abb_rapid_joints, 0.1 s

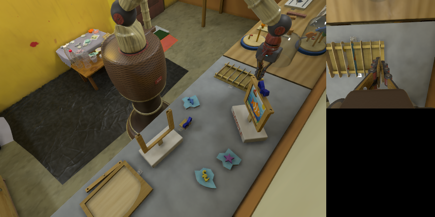R joints -23 42 23 67 0 47 -65, 699 282 874, 0 0 -100, 100 -3 0, 1. Torso joints 258. Base. Camera 853 -519 1577, -48 38 -79, 74 66 -13
MoveAbsJ [-23.3,42.0,23.0,67.3,-0.3,46.7,-64.8], vmax, fine, tool0;
g_MoveTo 1.0;
Set_torso [258.0];
Set_base [0.0,0.0,0.0];

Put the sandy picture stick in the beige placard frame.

MoveAbsJ [-22.7,37.7,22.0,69.3,-0.3,50.3,-65.4], vmax, fine, tool0;
g_MoveTo 0.4;
